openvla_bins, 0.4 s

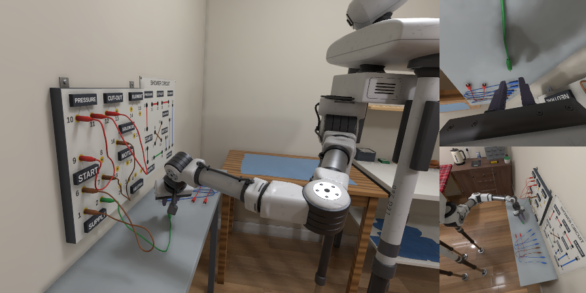R -169 185 824, -28 59 76, -93 3 -36, 26. Base. Camera 1247, 6 -97 -24

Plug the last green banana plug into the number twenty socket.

127 155 135 128 125 127 59 128 128 128
